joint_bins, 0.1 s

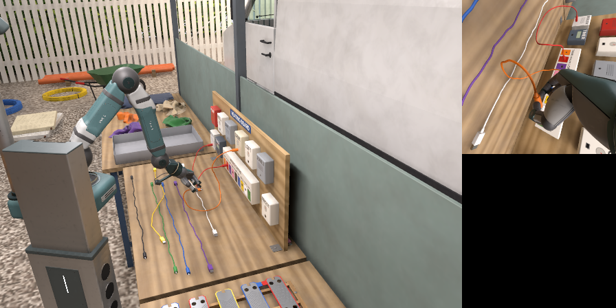R joints 52 35 137 -39 -67, 327 -383 143, -18 -67 -72, 98 -7 -18, 3, tips 18 33 107, 18 58 108, 7 45 62. Torso joints 707. Base. Camera -1081 -852 964, 89 20 -40, 20 -98 -4

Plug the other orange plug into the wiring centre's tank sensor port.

119 127 124 135 124 0 128 128 128 128 128 128 128 128 128 128 128 128 128
